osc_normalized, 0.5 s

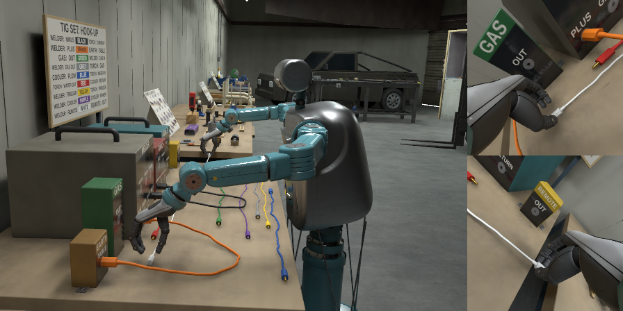R 512 -546 848, 2 -6 -100, 100 -1 2, 8, tips 15 33 124, 24 56 125, 7 57 125. L 567 613 838, 2 8 -100, -100 -1 -2, 27, tips 15 -26 124, 24 -68 125, 6 -68 125. Base. Camera 330 1707 1324, 2 -98 -21, -100 -3 3

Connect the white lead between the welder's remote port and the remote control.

[0.000, 0.000, 0.000, 0.000, 0.000, 0.000, 1.00, 0.000, 0.000, 0.000, 0.000, 0.000, 0.000, 0.000, 0.000, 0.000, -0.002, -0.015, -0.136, 0.001, 0.001, 0.015, 0.43, 0.000, 0.000, 0.000, 0.000, 0.000, 0.000, 0.000, 0.000, 0.000, 0.000, 0.000, 0.000]
